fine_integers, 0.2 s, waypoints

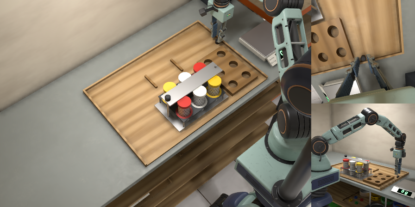R 603 -246 60, 0 0 -100, 100 -2 0, 29. Base. Camera -191 656 1286, 46 -32 -83, -62 -78 -5
60256,-24612,5981,-22378,-22011,27,2852,0,0,0

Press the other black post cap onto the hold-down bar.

60203,-24560,4440,-22376,-22006,27,2852,-12,5,0
